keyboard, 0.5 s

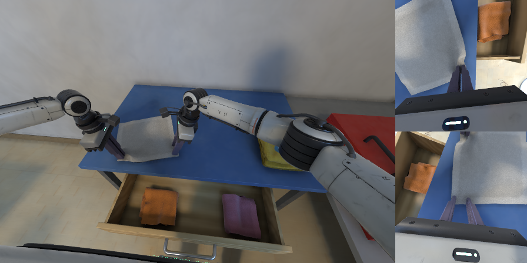R -94 521 365, -34 94 -4, -11 0 99, 32. L -307 511 326, 10 99 0, 2 0 -100, 5. Base. Head 6 49. Camera 1319, 0 75 66, 100 0 0

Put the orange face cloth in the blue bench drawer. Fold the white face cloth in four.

R> a1 w5 x16 L> z2
